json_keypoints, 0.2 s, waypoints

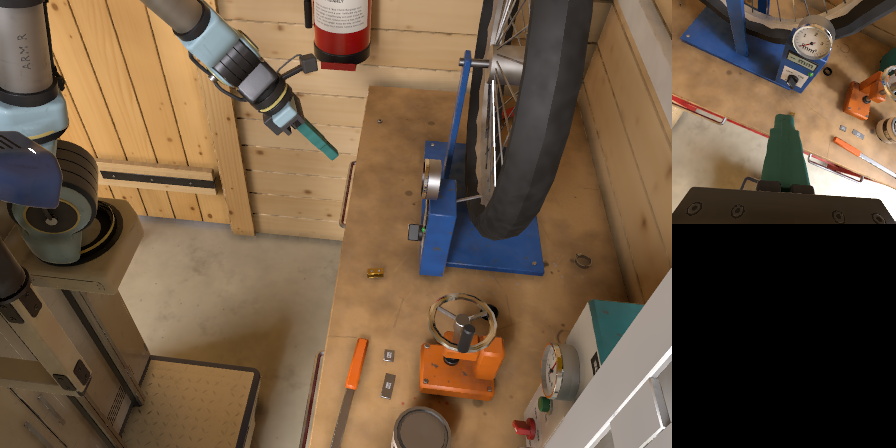R 377 -522 1049, 8 -61 -79, -95 -30 13, 0. Camera -390 -639 1715, 66 9 -74, 13 -99 -1
{"arm": {"points": [367.4, -448.3, 1143.3, 386.7, -518.8, 1047.6, 367.8, -524.7, 1050.3]}}

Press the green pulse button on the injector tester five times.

{"arm": {"points": [324.2, -480.2, 1141.5, 340.8, -548.1, 1043.4, 321.7, -553.3, 1045.8]}}
